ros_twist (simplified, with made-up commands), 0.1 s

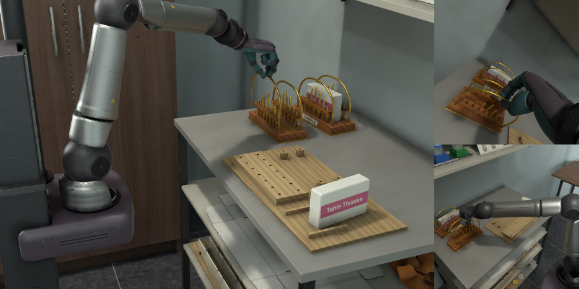R 620 247 183, 29 1 -96, 96 3 29, 2, tips 15 38 124, 24 54 125, 7 54 125, -10 42 56, -22 41 51. Base. Camera -50 -1225 668, 30 86 -41, 94 -33 0

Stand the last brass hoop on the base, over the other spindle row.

twist: {linear: {x: -0.001, y: 0.001, z: -0.008}, angular: {x: 0.00, y: 0.00, z: 0.00}}
gripper: {position: 0.000}
thumb: {thumb_x: 0.000, thumb_y: 0.000, thumb_z: 0.000}
index: {index_x: 0.000, index_y: 0.000, index_z: 0.000}
middle: {middle_x: 0.000, middle_y: 0.000, middle_z: 0.000}
ring: {ring_x: 0.000, ring_y: 0.000, ring_z: 0.000}
little: {little_x: 0.000, little_y: 0.000, little_z: 0.000}
cmd_vel: {linear: {x: 0.000, y: 0.000}, angular: {z: 0.00}}
